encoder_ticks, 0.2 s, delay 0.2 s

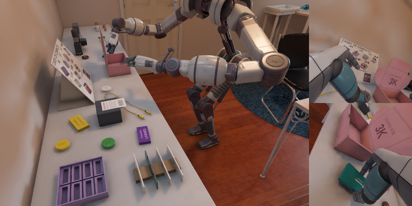R joints 55 48 -18 103 66 -70 -46, 754 -336 861, 31 -14 -94, 46 89 2, 34, tips 21 19 153, 22 92 155, 9 55 79. L joints 47 70 -34 120 20 -2 103, 688 216 991, 30 -87 -39, -91 -14 -38, 51, tips 22 -9 153, 22 -106 154, 8 -54 93. Torso joints 418. Base. Camera 905 1279 1448, -25 -79 -56, -95 32 -2
2678,2591,1843,3224,2804,1252,1527,34,21,19,153,22,92,155,9,55,79,2578,2845,1661,3409,2274,2024,3225,51,22,-9,153,22,-106,154,8,-54,93,418,0,0,2048

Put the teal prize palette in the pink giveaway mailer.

2727,2577,1841,3296,2705,1175,1752,19,22,35,151,24,77,152,9,55,78,2579,2845,1661,3409,2274,2025,3225,51,22,-10,153,22,-106,154,9,-54,93,417,0,0,2048
